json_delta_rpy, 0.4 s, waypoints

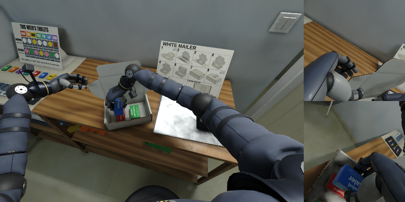R 559 53 101, 0 0 -100, 2 100 0, 40, tips 15 17 124, 21 72 125, 4 71 125, -12 71 122, -27 70 109. L 652 183 215, -4 -91 -42, -100 0 9, 36, tips 15 -21 124, 21 -72 125, 4 -72 125, -12 -73 121, -28 -75 109. Base. Head -14 50. Camera 125 -19 635, 62 -16 -77, -24 -97 0

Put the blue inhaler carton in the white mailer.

{"right": {"position": {"x": 0.5, "y": 0.0, "z": -43.0}, "grip": 0.26, "thumb": {"thumb_x": -1.1, "thumb_y": 16.2, "thumb_z": -2.9}, "index": {"index_x": -0.2, "index_y": -8.0, "index_z": -1.7}, "middle": {"middle_x": 0.1, "middle_y": -4.7, "middle_z": -1.2}, "ring": {"ring_x": 0.5, "ring_y": -3.2, "ring_z": -1.1}, "little": {"little_x": -0.2, "little_y": -0.5, "little_z": -0.2}}, "left": {"position": {"x": -0.1, "y": -0.1, "z": 0.1}, "grip": 0.38, "thumb": {"thumb_x": 0.2, "thumb_y": 0.1, "thumb_z": 0.0}, "index": {"index_x": 0.0, "index_y": -0.7, "index_z": -0.2}, "middle": {"middle_x": 0.0, "middle_y": 0.1, "middle_z": 0.0}, "ring": {"ring_x": 0.0, "ring_y": 0.1, "ring_z": 0.0}, "little": {"little_x": -0.1, "little_y": 0.2, "little_z": 0.0}}, "head": {"pan": 0.1, "tilt": 0.0}}
